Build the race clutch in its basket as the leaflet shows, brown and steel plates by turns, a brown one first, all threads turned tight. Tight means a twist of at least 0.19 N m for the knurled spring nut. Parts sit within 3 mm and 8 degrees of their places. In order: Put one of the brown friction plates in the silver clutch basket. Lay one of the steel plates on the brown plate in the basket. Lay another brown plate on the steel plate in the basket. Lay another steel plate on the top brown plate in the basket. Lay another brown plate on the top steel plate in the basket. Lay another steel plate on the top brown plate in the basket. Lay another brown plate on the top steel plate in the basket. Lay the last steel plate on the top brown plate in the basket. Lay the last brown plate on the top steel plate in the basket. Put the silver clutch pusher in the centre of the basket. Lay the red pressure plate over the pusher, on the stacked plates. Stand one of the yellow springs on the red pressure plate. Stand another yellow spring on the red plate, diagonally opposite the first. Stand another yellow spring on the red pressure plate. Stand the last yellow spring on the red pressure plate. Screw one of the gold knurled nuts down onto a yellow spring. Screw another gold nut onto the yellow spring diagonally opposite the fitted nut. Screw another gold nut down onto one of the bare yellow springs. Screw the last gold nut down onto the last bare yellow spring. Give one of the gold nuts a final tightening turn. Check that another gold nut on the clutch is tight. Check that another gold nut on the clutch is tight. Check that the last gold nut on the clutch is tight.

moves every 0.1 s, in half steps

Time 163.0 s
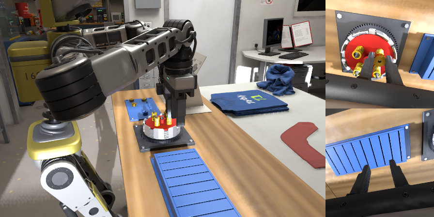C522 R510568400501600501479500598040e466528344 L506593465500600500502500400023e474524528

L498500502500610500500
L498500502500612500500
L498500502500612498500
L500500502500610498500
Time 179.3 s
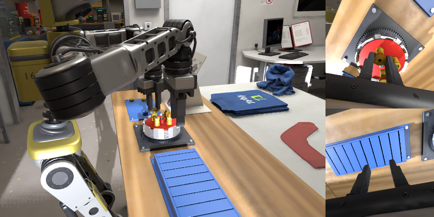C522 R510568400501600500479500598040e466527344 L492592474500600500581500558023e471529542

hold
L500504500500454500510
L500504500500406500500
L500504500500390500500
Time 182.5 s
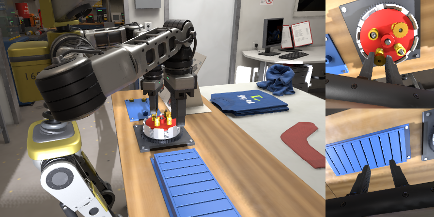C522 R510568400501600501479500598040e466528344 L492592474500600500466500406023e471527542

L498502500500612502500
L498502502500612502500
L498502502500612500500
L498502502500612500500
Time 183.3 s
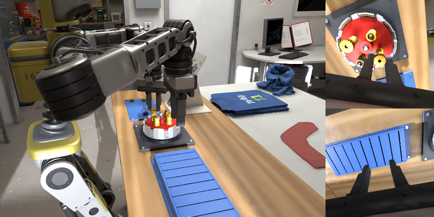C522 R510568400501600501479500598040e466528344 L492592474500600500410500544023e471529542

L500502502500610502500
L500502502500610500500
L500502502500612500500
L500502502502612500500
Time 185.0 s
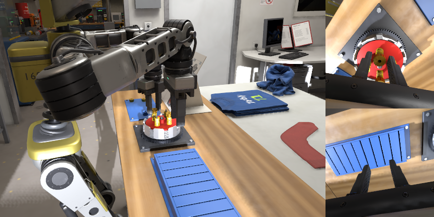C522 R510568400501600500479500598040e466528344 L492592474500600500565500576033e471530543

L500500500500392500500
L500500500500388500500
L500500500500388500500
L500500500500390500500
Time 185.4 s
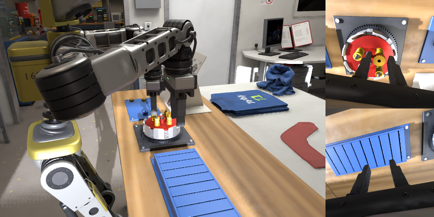C522 R510568400501600500479500598040e466527344 L492592474500600500488500599033e471529542

L500500500500390500500
L500500500500388500500
L500500500500388498500
L500500498500390498500
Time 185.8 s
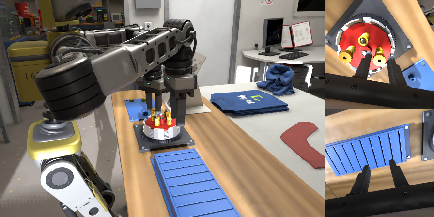C522 R510568400501600500479500598040e466527344 L492592474500600500418500558033e471529542

L500500500500390500500
L502500500500388500500
L502500500500388500500
L500500500500390500500
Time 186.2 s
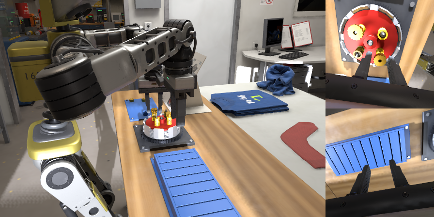C522 R510568400501600500479500598040e466527344 L492592474500600500402500478033e471528542

L498500500500390500500
L500500500500388498500
L500500500500388498500e500488498
L500500500500388500500
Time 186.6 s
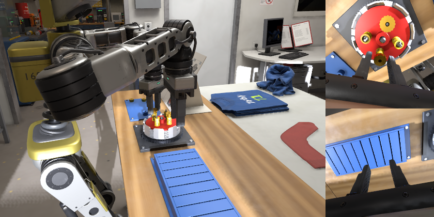C522 R510568400501600500479500598040e466528344 L492592474500600500451500413033e471527542

L500500500500390500500
L500500500500390500500
L500500500500388500500
L500500500500388500500
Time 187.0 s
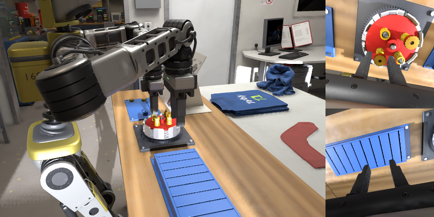C522 R510568400501600501479500598040e466528344 L492592474500600500532500405033e471526542

L500500500500390500500
L500500500500404500467
L500500500500482500500
L498500500500564500500
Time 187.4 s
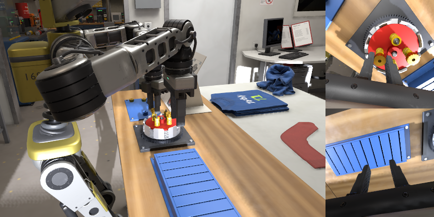C522 R510568400501600501479500598040e466528344 L492592474500600500563500423024e471525542

L498500500500604500500
L498500500500612500500
L498500500500612500500
L498500500500610500500
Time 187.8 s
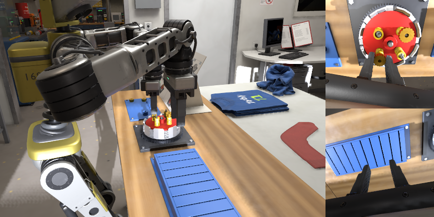C522 R510568400501600501479500598040e466528344 L492592474500600500486500401023e471527542

L498500500500612500500
L498500502502612500500
L498500502502612500500
L498500502500612500500
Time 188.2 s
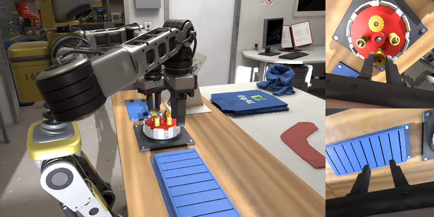C522 R510568400501600501479500598040e466528344 L492592474500600500417500444023e471528542

L498500502500612500500
L498500502502610500500
L500500502502610500500
L500500502502612500500
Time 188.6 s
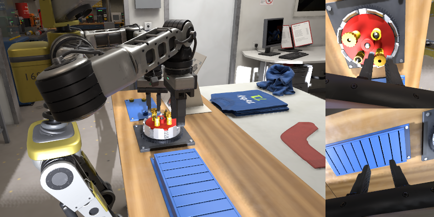C522 R510568400501600501479500598040e466528344 L492592474500600500403500524023e471529542

L500500502500612500500
L500500502500612500500
L500500502502610500500
L500500502502610500500
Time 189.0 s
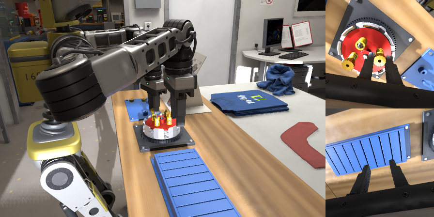C522 R510568400501600501479500598040e466528344 L492592474500600500453500588023e471529542

L500500502500612500500
L500500502500612502500
L500500502502612502500
L500500502502610500500e500494500
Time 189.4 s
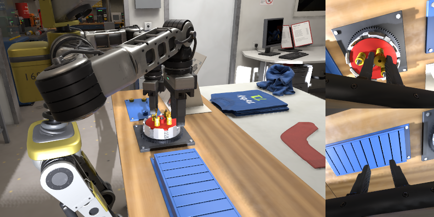C522 R510568400501600501479500598040e466528344 L492592474500600500534500594023e471530542

L500500500500610500500
L500500500500604500500
L500500500500566500500
L500500500500524500500
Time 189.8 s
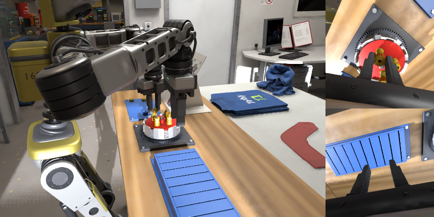C522 R510568400501600500479500598040e466527344 L492592474500600500581500558023e471530542

hold
hold
L500500500500454500510
L500500500500406500500
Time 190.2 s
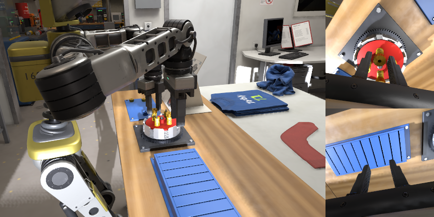C522 R510568400501600500479500598040e466527344 L492592474500600500566500576033e471530542

L500500500500390500500
L500500500500390500500
L500500500500388500500
L500500500500388500500
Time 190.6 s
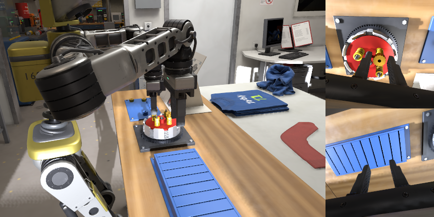C522 R510568400501600500479500598040e466527344 L492592474500600500488500599033e471529542

L500500500500388500500
L500500500500390500500
L500500500500390500500
L500500500500388500500
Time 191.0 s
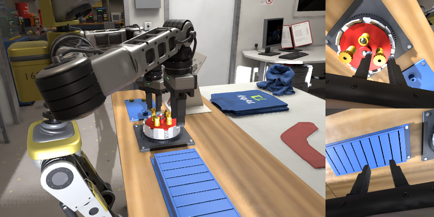C522 R510568400501600500479500598040e466527344 L492592474500600500418500558033e471529542

L500500500500388500500
L500500500500390500500
L500500500502390498500e501490496
L500500500502388498500
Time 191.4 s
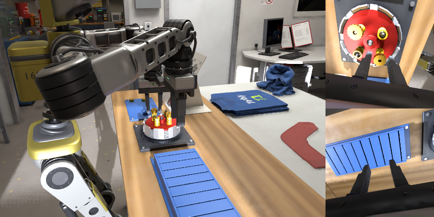C522 R510568400501600500479500598040e466527344 L492592474500600501402500478033e471528542

L500500500500388500500
L500500500498388500500
L500500500500390500500
L500500500500390500500
